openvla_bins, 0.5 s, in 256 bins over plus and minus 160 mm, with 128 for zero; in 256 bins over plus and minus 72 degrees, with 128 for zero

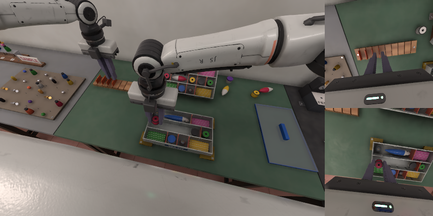R -24 43 480, 0 55 84, 98 18 -12, 29. L -236 -149 604, 0 55 84, 98 18 -12, 17. Base. Camera 484, 0 -55 -84

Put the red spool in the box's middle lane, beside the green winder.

128 135 139 128 128 128 51 129 133 135 128 128 128 35 128 128 128
